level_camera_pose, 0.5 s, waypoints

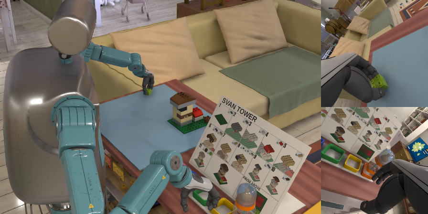R 117 905 970, 0 100 0, 97 0 26, 57, tips 15 10 124, 21 83 125, 4 83 125. L -59 1025 1936, -1 100 0, -43 0 -90, 26, tips 15 -25 124, 21 -66 125, 4 -67 125. Base. Camera 1852, 0 50 87, 100 -1 0
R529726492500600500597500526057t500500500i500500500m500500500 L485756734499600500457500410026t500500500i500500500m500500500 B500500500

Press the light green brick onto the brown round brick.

Rt500499500 L494745726499600499451499413011t502481495i499514496m500506498
